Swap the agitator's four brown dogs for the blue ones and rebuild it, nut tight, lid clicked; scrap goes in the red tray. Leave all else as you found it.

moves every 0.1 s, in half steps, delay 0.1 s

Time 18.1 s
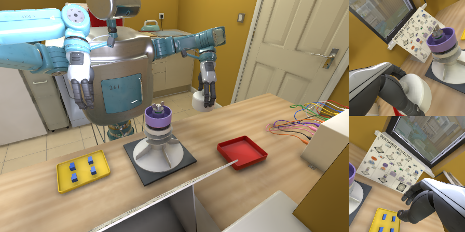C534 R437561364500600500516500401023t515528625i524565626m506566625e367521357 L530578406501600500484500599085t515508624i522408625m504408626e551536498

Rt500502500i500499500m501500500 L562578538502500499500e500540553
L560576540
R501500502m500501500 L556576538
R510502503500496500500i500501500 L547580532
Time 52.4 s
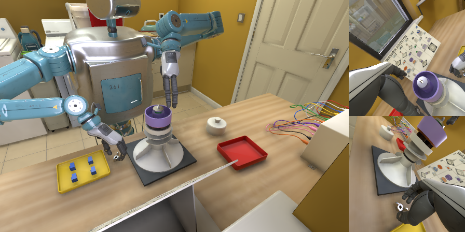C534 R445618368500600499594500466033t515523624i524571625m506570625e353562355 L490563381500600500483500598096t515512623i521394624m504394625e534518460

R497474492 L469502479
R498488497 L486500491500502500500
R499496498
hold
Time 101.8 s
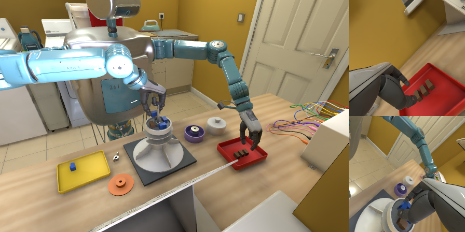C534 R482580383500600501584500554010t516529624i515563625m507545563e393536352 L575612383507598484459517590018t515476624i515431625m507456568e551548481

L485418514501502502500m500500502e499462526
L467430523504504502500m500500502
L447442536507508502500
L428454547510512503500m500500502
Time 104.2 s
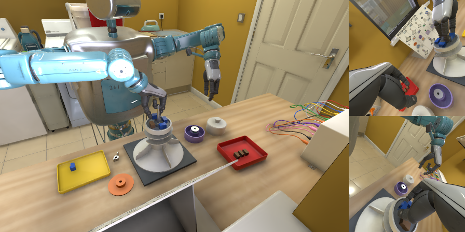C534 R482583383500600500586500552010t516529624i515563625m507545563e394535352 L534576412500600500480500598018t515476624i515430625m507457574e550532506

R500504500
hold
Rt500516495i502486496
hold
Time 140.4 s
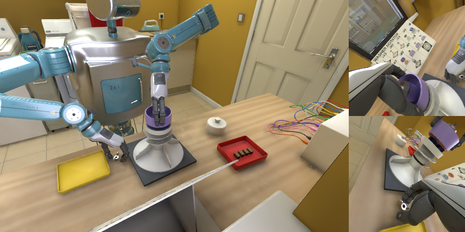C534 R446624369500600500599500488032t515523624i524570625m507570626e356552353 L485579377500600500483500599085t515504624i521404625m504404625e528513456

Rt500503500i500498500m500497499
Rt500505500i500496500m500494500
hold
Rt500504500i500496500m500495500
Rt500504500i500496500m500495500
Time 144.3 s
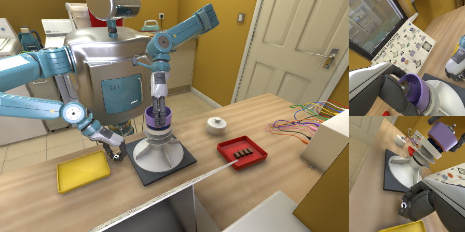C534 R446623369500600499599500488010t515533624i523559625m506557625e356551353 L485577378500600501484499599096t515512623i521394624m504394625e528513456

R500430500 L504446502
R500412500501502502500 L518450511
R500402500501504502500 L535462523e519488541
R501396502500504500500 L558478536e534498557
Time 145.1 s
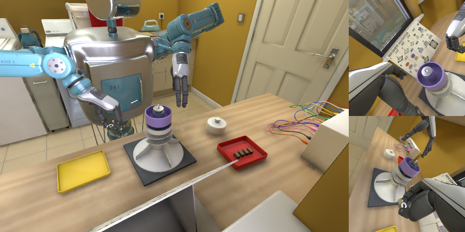C534 R447584369500600499599500484010t515533624i523559625m506557625e351535357 L504565389500600500484500599096t515513623i521394624m504394625e537512474

R544410509501508502500 L584502557
R570430512501508502500e576438500 L585508559500498500500
R588452516500508500500e592440503 L580512560500496500500
R600472519499506498500 L570514552
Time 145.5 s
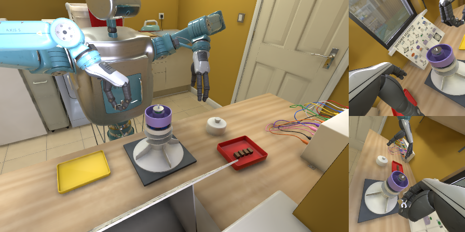C534 R458566372500600500598500478010t515533624i523559625m506557625e362523358 L522566402500600500483500598096t515513623i521394624m504394625e545519492

R603484520499504498500 L557514545502496499500
R596496517 L540512533
R582502516 L523506520500498500500
R558502511t499510497m500494497e557490512 L510502510
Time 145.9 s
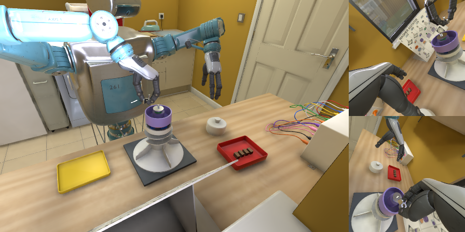C534 R479563376499600500597501476010t515533624i523559625m506557625e384516359 L533569411500600500481500598096t515513623i521394624m504394625e548526504

R535502506
R515500504 L499500498
hold
hold
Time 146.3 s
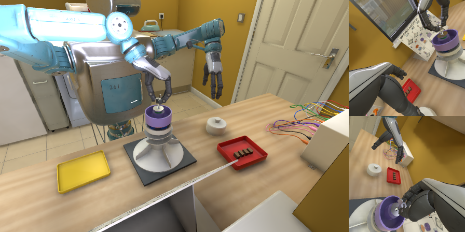C534 R486563377500600500597500476010t515533624i523559625m506557625e393514361 L534569411500600500480500598096t515513623i521394624m504394625e548527506

hold
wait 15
Rt499509497m500493496
hold
hold
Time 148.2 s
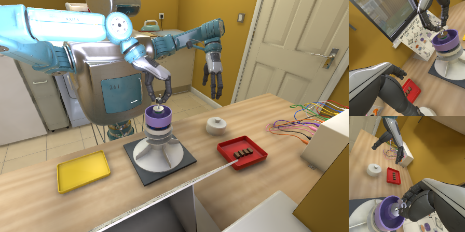C534 R486563377500600500597500476010t515533624i523559625m506556625e393514361 L534569411500600500480500598096t515513623i521394624m504394625e548527505

hold
hold
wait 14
R500504500498500501500
R501508502497500502500
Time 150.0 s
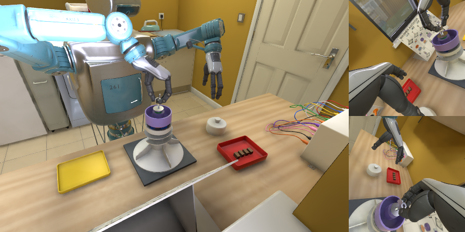C534 R486563377500600500597500476010t514532624i523559625m507556625e393514361 L534569411500600500480500598096t515513623i521394624m504394625e548527505

R501512502495500504500
R501514502495500504500
R500514503
R498512501
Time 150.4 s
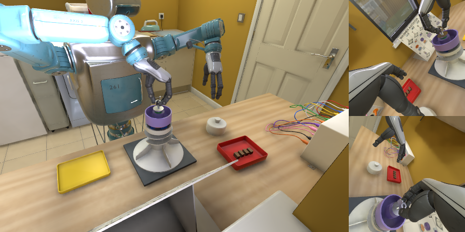C534 R486566377498600497597501476010t514532624i523559625m507556625e394514361 L534569411500600500480500598096t515513623i521394624m504394625e548527505

hold
hold
hold
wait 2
R500504500
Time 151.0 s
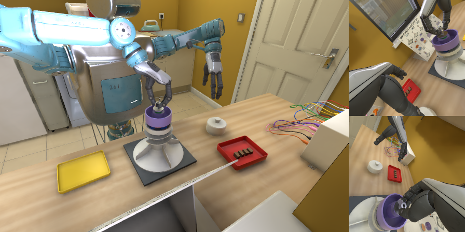C534 R486567378498600496597501476010t514532624i523559625m507556625e394515361 L534569411500600500480500598096t515513623i521394624m504394625e548527505

R500508500
Rt501510498i500496498m499493497
hold
hold
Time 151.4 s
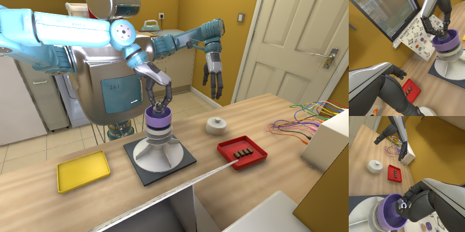C534 R486568378498600496597501476010t515532625i524558625m506556625e394515361 L534569411500600500480500598096t515513623i521394624m504394625e548527505

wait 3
Rt500507498i499497499m500495498 L504508502
Rt500502499i500499499m500498499 L509518506
Rt500499500i500501500m500501500 L519534508500502500500
Rt500499500i500501500m500501500 L527550512
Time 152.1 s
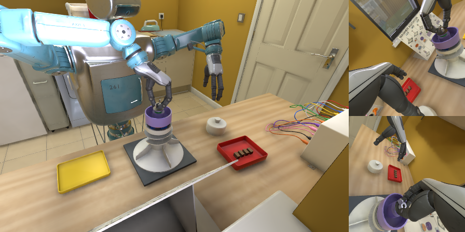C534 R486568378498600496597501476011t515532625i524559624m506557625e394515361 L535571412500600500480500598096t515513623i521394624m504394625e548528506

Rt500498500i500502500m500502500 L536566518500502500500
Rt500498500i500503500m500502500 L540578520500502500500e505538529
R502500499t500495500i500506500m500508500 L541582521500502500500e502534526
R503500498t500491500i500512501m500514500 L541580521500502500500e503536523
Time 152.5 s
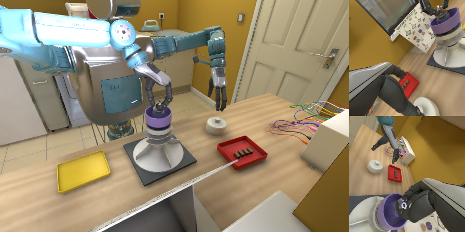C534 R486568377498600496597502476018t515529625i524563625m506560625e395515360 L544589416500600500482500598096t515512623i521394624m504394625e550537512

R504498499502500499500t500486500i500516501m500517500 L537570519e502532519
R507498500t501488499i500514500m500514500 L532558516500502500500e500522513
R508498497503500498500t501492500i500508500 L523540510
R508498497503500498500m500504500 L512524506
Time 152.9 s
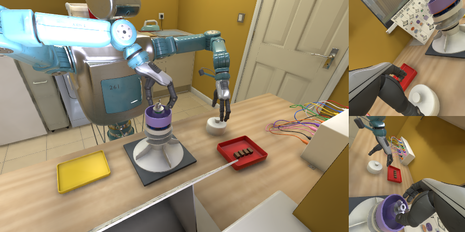C534 R487568377498600497597501476046t515517624i524578625m506577625e395515360 L550600419499600500484500599096t515513623i521394624m504394625e550542515

R508498497503500498500 L505512504
R509498498503500498500
hold
hold
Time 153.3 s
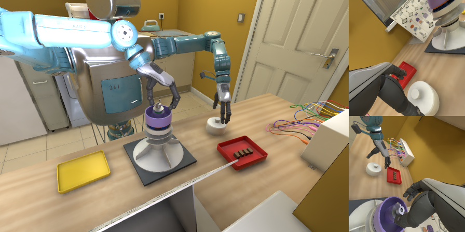C534 R489568377500600500597500476050t515514625i524580625m506579625e396516360 L552603420499600500484500599096t515513623i521394624m504394625e550543516

R500500500
hold
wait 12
R511500514 L500510500
R521500527 L499522498
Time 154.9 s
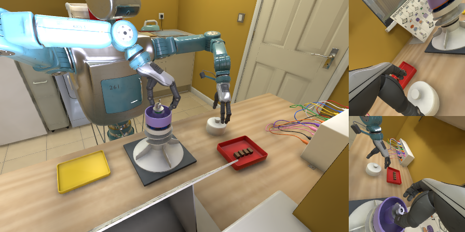C534 R489568377500600500597500476050t515514625i524580625m506579625e396517360 L551603420500600500484500599096t515513623i521394624m504394625e550543515

R531500524 L499534498
R537500512e535492516 L497544500
R536502495e531500511 L497548500
R533500480 L500546500
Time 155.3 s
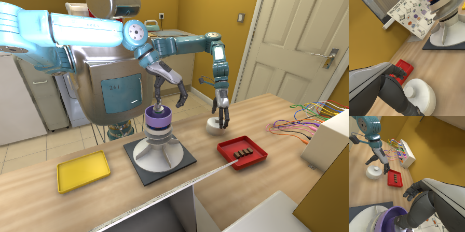C534 R496568381500600500597500476053t515512625i524580625m506579625e402515363 L551611420500600500484500599096t515512623i521394624m504394625e550545514

R522500466t500504499 L500538500
R509500458 L500526500
R491500459t498505499 L500514500
R478502464 Lt500492502i500507502m500503500
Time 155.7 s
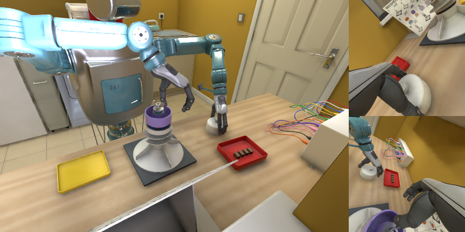C534 R499568374500600500597500476050t517514624i524580625m506579625e405518362 L551618420499600500484500599096t515513623i521394624m504394625e551547513

R466502475 Lt500490502i500509502m500505500
R460502490t497499500 Li500508501
R460500507t497498500e464490495 Lt500499500i499500500m500505500
R467502523t498496500 Li500498500m500505500
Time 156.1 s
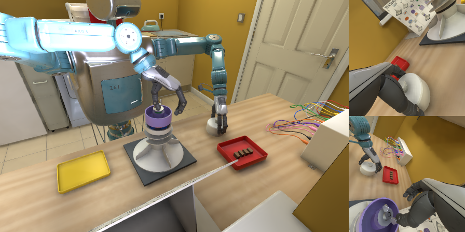C534 R492568370500600500597500475046t515518624i524580625m506579625e399519359 L551618420499600500484500599091t515505624i521401625m504399625e551547513

R479500536 Li500499500m500505500
R494500542t501495501 Lm500505500
R511500542t502495501 Lm500505500
R525500536 Lt500495501i500502501m500501500
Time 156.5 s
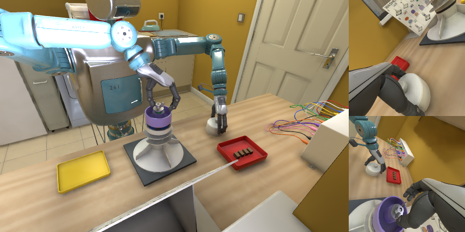C534 R489568377500600500597500476049t512515624i524580625m506579625e395517360 L551618420500600500484500599091t515507624i521399625m504404625e551547512

R534500522t504498501 Lt500489502i500505501m500501500
R539500508 Lt500484502i500508502m500503500
R538500491t505502500 Lt500485502i500509502m500505500
R532500476t504505500e522504506 Lm500506500
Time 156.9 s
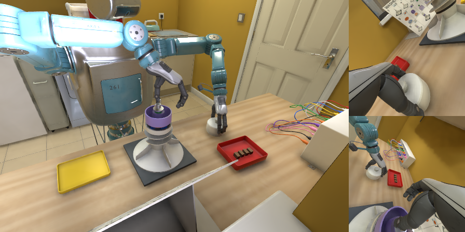C534 R497568380500600500597500476056t515508625i524580625m506579625e404517363 L551618420500600500484500599087t515503625i521400626m504403625e551547512

R518502464t503506500 Li499509501
R506500458t500507500
R489500458t499507499
R476500465t496506499
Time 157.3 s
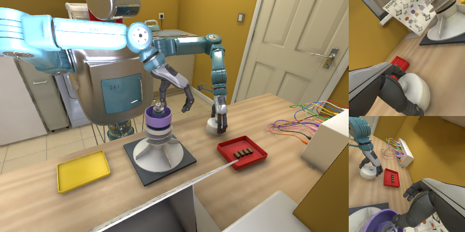C534 R499568374500600500597500476051t520513625i524580625m506579625e405518362 L551618420499600500484500599086t515504625i521402626m504403625e551547513

R463502478t495503499
R460502493t495500500
R463502511t496498500
R469502526t497496500 L500498500
